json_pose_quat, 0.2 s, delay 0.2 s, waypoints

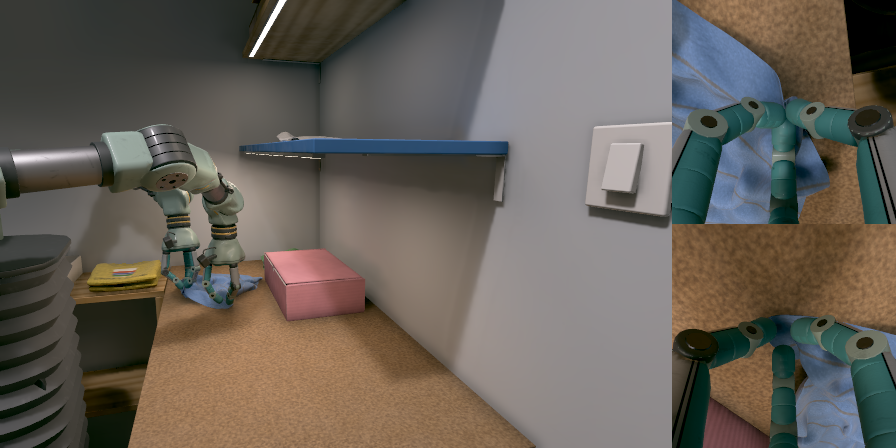R 530 112 31, -1 2 -100, -33 95 2, 13, tips 0 -15 147, 13 7 146, -13 7 146. L 449 242 36, 3 -22 -98, -99 -13 0, 0, tips 0 10 143, 5 -4 142, -5 -3 142. Base. Camera 355 -887 385, 42 89 -17, 90 -43 1
{"right": {"position": [0.530, 0.112, 0.031], "rotation": [0.003, 0.165, -0.986, -0.008], "gripper": 0.013, "thumb": [0.000, -0.015, 0.147], "index": [0.013, 0.007, 0.146], "middle": [-0.013, 0.007, 0.146]}, "left": {"position": [0.449, 0.242, 0.036], "rotation": [0.072, 0.747, -0.655, 0.083], "gripper": 0.000, "thumb": [0.000, 0.010, 0.143], "index": [0.005, -0.004, 0.142], "middle": [-0.005, -0.003, 0.142]}, "base": [0.000, 0.000, 0.000]}

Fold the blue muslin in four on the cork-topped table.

{"right": {"position": [0.526, 0.120, 0.039], "rotation": [0.003, 0.172, -0.985, -0.009], "gripper": 0.033, "thumb": [0.000, -0.025, 0.147], "index": [0.021, 0.013, 0.146], "middle": [-0.021, 0.012, 0.147]}, "left": {"rotation": [0.070, 0.744, -0.660, 0.079], "gripper": 0.007, "thumb": [0.000, -0.006, 0.134], "index": [-0.013, 0.007, 0.128], "middle": [0.013, 0.008, 0.128]}, "base": [0.001, 0.000, 0.000]}
